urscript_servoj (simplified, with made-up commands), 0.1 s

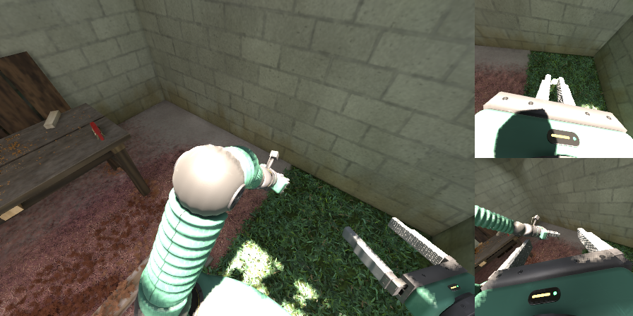R joints 115 68 129 145 -21 22 161, 392 -105 566, 63 71 -32, 71 -69 -12, 110. L joints -19 22 -21 126 128 21 45, 586 145 335, 69 -18 -70, -26 -97 0, 17. Torso joints 745. Base. Camera 100 42 969, 56 37 -74, 55 -83 0
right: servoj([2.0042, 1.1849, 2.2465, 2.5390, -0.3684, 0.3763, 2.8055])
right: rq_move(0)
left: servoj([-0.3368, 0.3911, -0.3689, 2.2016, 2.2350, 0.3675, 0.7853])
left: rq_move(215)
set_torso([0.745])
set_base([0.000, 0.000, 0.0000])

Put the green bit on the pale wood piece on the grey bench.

right: servoj([2.0071, 1.1868, 2.2493, 2.5409, -0.3678, 0.3772, 2.8060])
left: servoj([-0.3389, 0.3884, -0.3708, 2.2049, 2.2385, 0.3682, 0.7816])
left: rq_move(255)
set_base([0.035, 0.001, 0.0018])
